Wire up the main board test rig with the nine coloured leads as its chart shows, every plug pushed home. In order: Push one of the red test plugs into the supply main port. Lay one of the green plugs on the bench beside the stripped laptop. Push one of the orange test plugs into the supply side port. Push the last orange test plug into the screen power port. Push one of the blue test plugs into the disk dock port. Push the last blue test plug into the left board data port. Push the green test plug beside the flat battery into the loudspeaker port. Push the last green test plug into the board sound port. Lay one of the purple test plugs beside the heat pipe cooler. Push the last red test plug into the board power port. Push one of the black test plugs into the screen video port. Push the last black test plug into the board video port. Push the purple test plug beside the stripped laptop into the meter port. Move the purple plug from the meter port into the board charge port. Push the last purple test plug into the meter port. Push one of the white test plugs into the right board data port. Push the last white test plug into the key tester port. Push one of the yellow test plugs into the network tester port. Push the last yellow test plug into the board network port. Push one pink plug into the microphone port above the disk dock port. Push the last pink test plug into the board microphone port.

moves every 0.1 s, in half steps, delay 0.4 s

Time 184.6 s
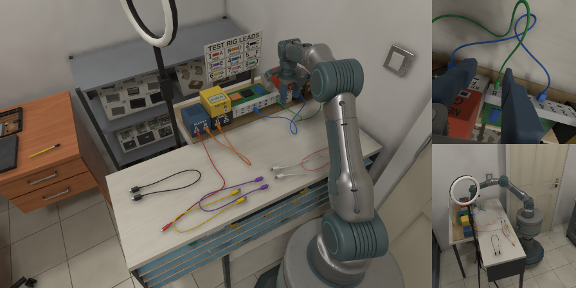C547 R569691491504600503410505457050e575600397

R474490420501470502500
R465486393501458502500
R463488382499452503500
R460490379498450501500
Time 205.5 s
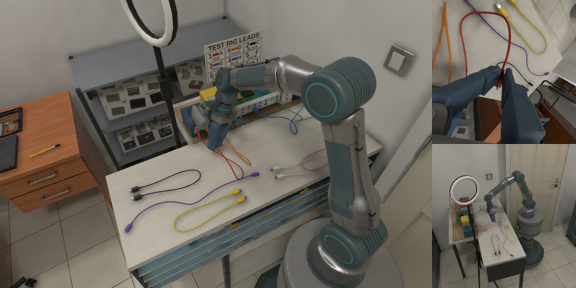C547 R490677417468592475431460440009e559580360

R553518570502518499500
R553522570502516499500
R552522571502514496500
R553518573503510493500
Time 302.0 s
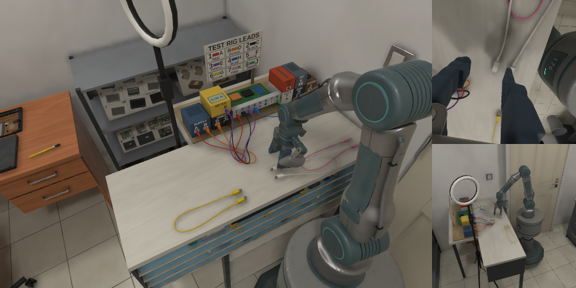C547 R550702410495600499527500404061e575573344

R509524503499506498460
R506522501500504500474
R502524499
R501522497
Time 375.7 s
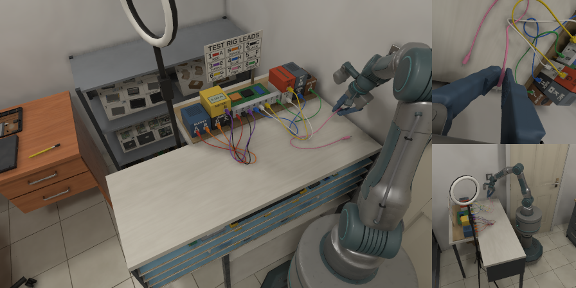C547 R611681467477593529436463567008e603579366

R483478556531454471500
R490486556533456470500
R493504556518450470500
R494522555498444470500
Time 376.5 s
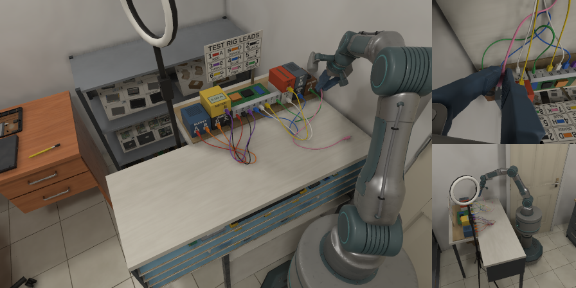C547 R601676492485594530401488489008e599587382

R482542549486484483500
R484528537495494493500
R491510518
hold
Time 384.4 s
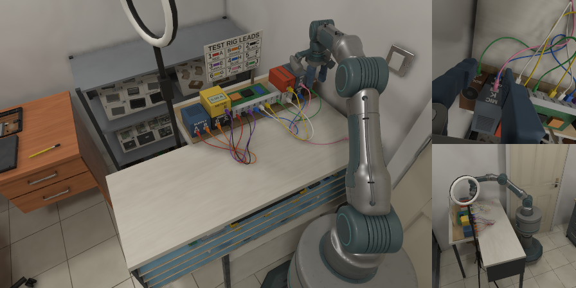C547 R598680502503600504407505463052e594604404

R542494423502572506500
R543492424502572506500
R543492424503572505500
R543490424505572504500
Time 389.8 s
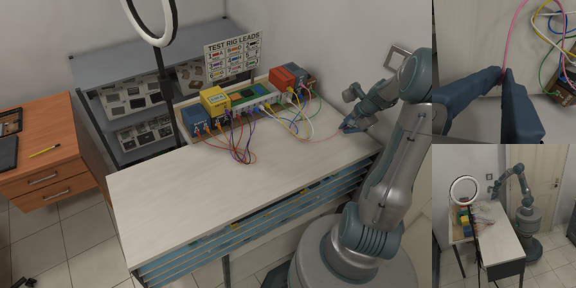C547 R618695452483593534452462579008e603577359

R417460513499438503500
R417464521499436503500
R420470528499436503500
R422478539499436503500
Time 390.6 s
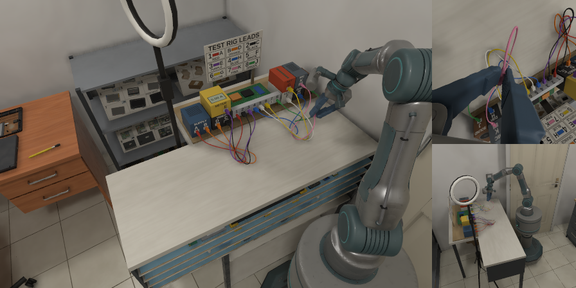C547 R584680458463593508408463514008e597579367

R453512566504456485500
R460516559509464474500
R471540542513480467500
R483566531515494465500
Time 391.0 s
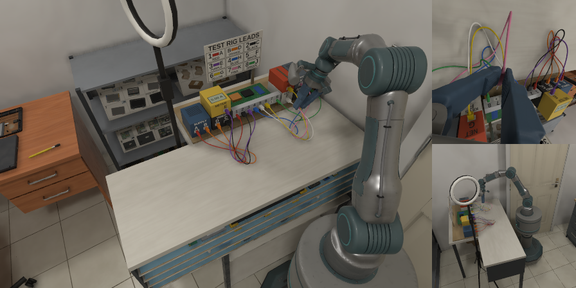C547 R571681472465593492410464475008e593589386

R485574532513500474500
R481566540509500484500
R481548540504502492500
R485530535
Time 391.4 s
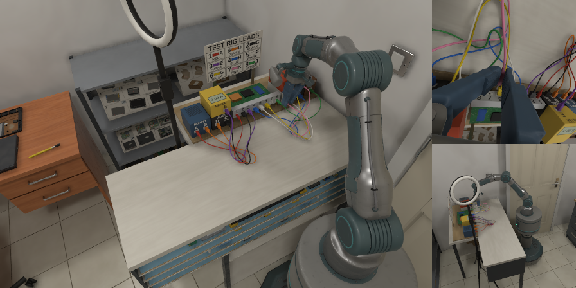C547 R565690482487599494410486458008e584596395

R491512518
hold
hold
hold
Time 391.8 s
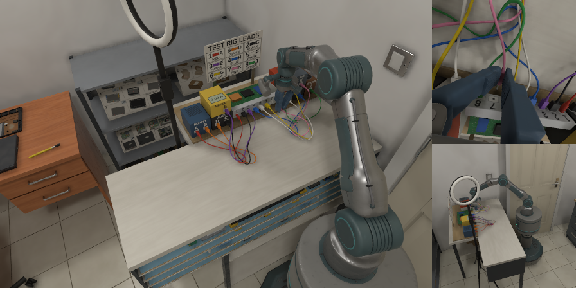C547 R561701490495600497409494458008e579604403

R495496506502498499500
R490496514
R490498517
R492498513
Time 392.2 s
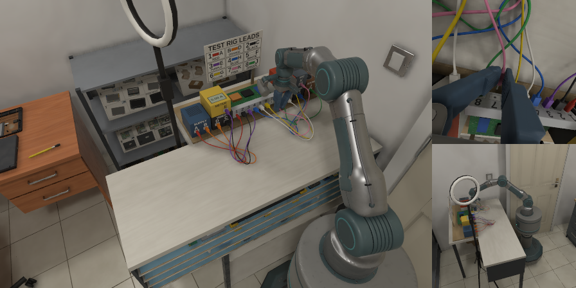C547 R561702491495600498409494458008e579605404

R494496509
R495496506
R496498505
R496498505
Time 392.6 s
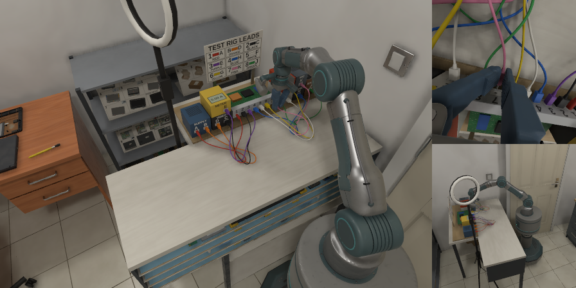C547 R559702495495600498410495457008e578607406

hold
hold
hold
R498496501
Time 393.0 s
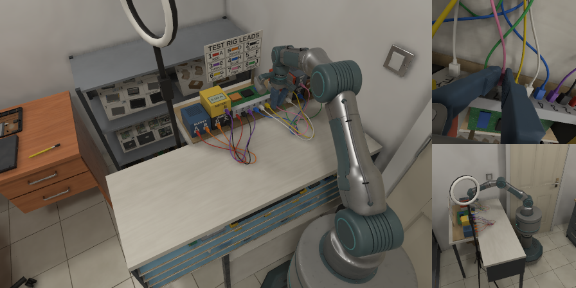C547 R558702496495600498410495457008e578609407

R496496505
R496496508
R496496508503500501500
hold
hold
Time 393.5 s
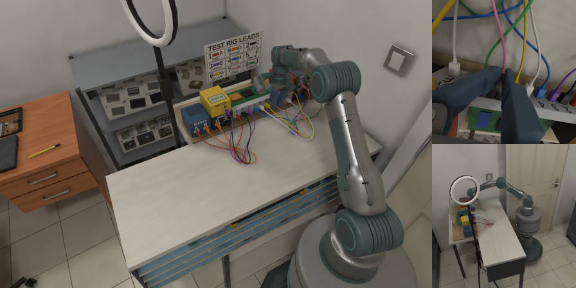C547 R558702496496600498410495457008e577610408

R499496503503500501508
hold
hold
hold
R501496497
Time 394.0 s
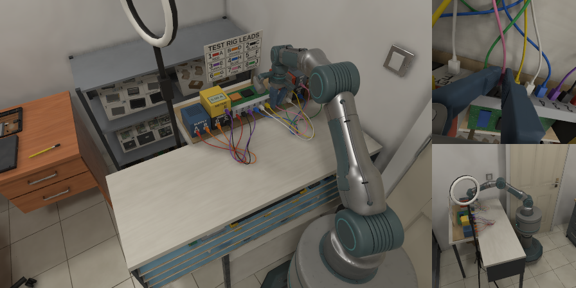C547 R557702497495600498410495457008e577610408

R506496481
R515498465
R517500461
R514504471503500501500
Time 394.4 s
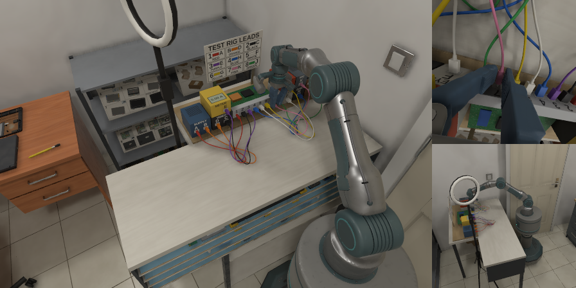C547 R557702498495600499410495457015e577610408

R506506484504500502500
R500506493505500504500
R499504498505500504500
R498504501504500502500
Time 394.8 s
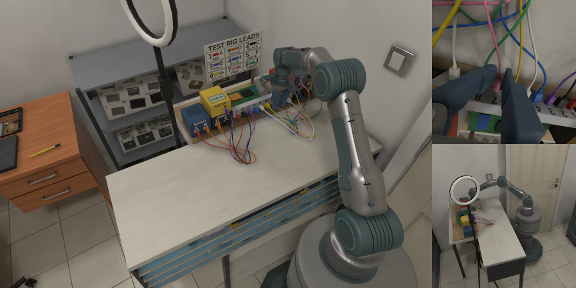C547 R560702492495600499410495457016e579604403

R498502501503500501500
hold
hold
hold
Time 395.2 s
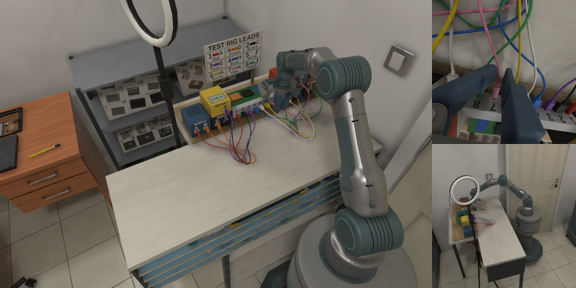C547 R561704491493600503410495457015e580603402

R501498497500500500485
hold
hold
hold
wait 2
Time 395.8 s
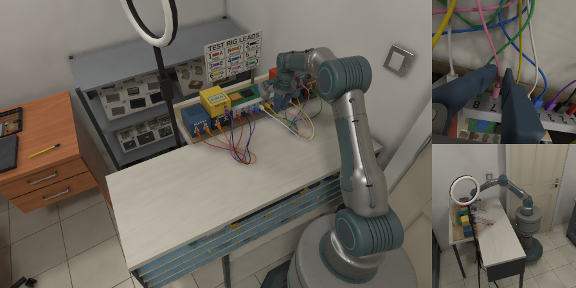C547 R561704491493600504410495457015e580603402

R500496500501496497500
R501494502500492493500
R499494506499490491500
R496496508
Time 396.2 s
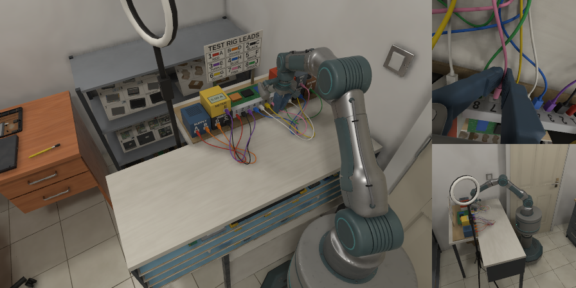C547 R561704491493600504410495457004e580603402

R494496509
R495496511
R494496512
hold
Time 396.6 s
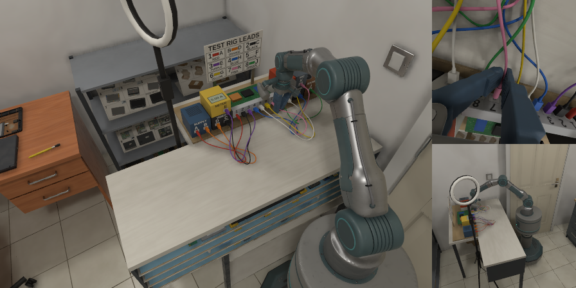C547 R561704492497600502412499452004e579604403

hold
hold
R499496498
R501496494
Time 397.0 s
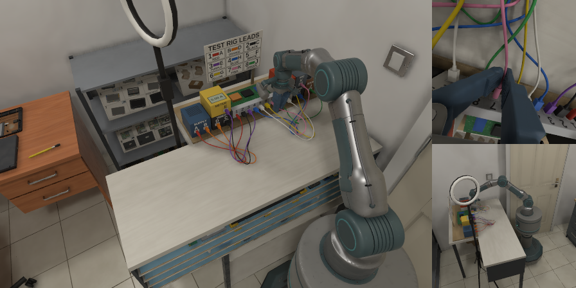C547 R560704493497600502412499452004e578606404

hold
hold
R499496496500500500510
R498494494500500500504
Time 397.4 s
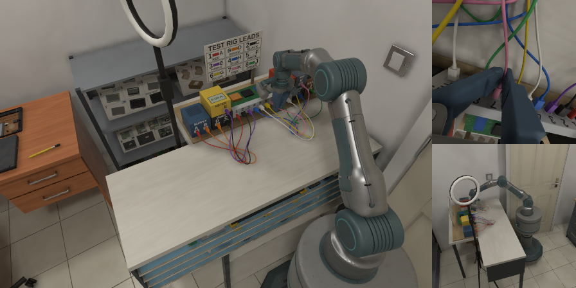C547 R560704493497600503412499452004e578605404

R498484494
R501472494
R505462489
R508454483
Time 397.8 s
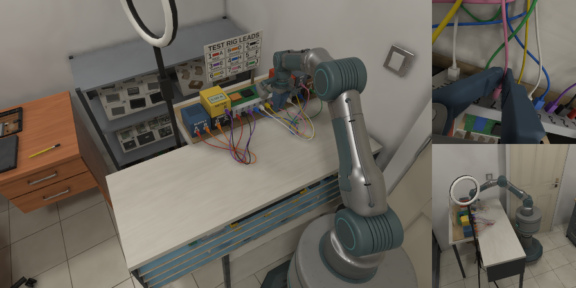C547 R560704493497600502412499452015e578605404

R512454472
R516458467
R512474475
hold
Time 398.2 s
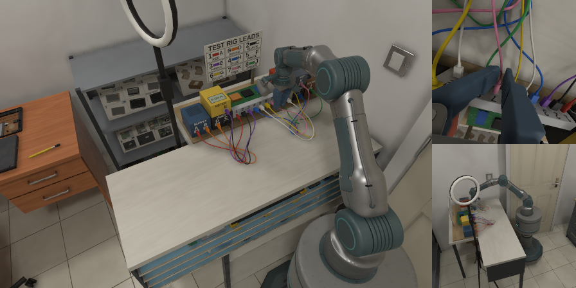C547 R561697491497600503412499452010e579601400

hold
hold
R491464497504504502540
R480428499507508503540
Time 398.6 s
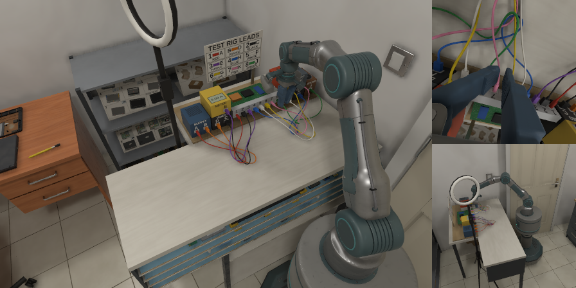C547 R564692487497600503412499452010e581597396

R473400499508510504540
R470394502509510506540
R468388503509510506540
R467386501509512506527
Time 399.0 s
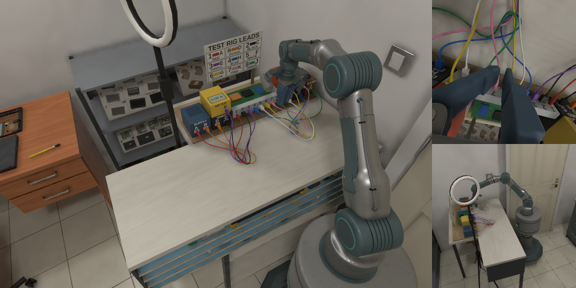C547 R562687487496600504412499453011e581596395

R462388502512514506500
R456396503513514508500
R443426505518520509500
R430462507522524511500
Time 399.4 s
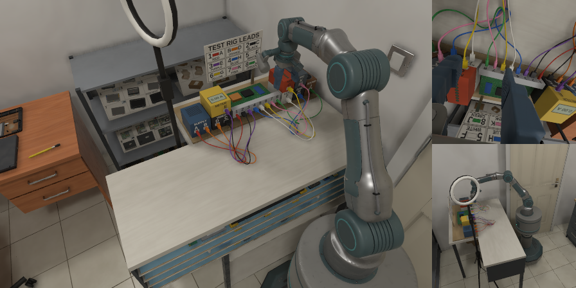C547 R555662488493599512408498461085e580590387

R433488505521524510500
R449500504517518508500
R472504502511510505500
hold
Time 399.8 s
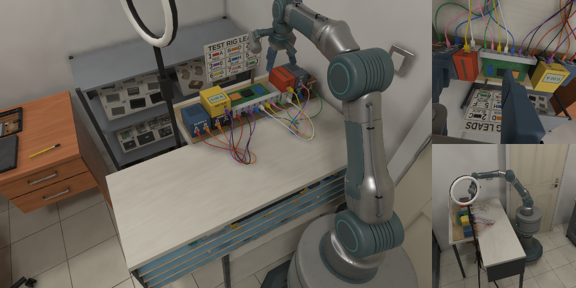C547 R543646489489596525403496475085e577586381

R501498497
hold
hold
hold
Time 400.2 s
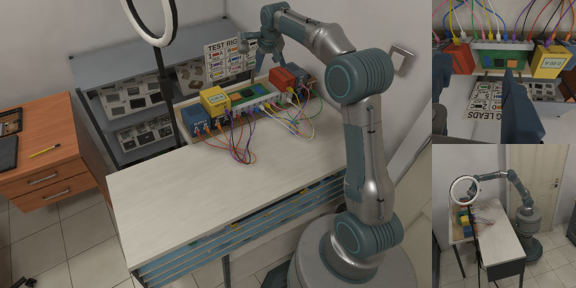C547 R536647490488593534402494483085e575585378

hold
R502498499
hold
hold
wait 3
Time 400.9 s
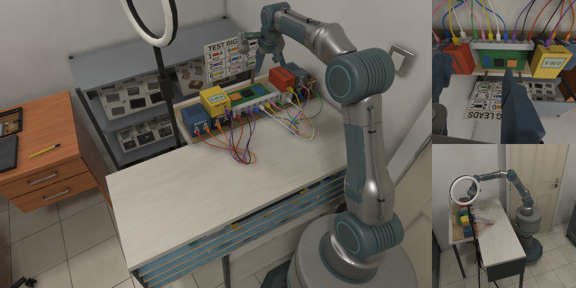C547 R536647490488593534402494483085e575585378

hold
hold
hold
hold
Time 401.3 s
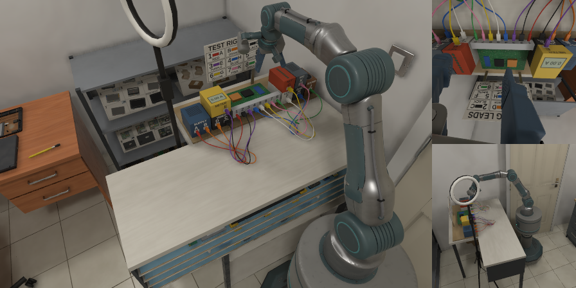C547 R536647490488593534402494483085e575585378

hold
hold
hold
hold
